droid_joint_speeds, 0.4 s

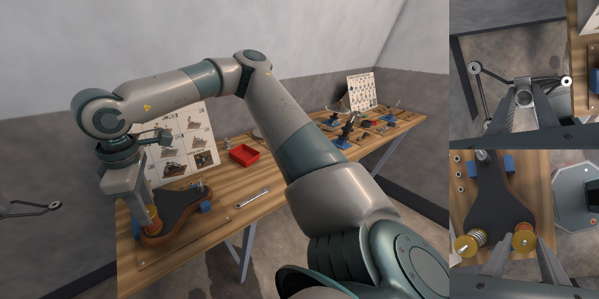R joints 112 25 -93 123 -70 84 31, 438 -52 129, 0 0 -100, -91 41 0, 45. L joints 109 39 -89 99 107 -100 54, 594 209 184, -1 0 -100, -14 -99 0, 30. Torso joints 575. Base. Head -38 35. Camera 126 -54 488, 64 -51 -57, -62 -79 0

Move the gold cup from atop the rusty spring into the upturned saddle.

[0.00, 0.23, 0.03, -0.08, 0.03, 0.14, -0.27, 0.73, 0.00, 0.00, 0.00, 0.00, 0.00, 0.00, 0.00, 1.00, 0.000, 0.000, 0.000, 0.000, 0.00, 0.00]
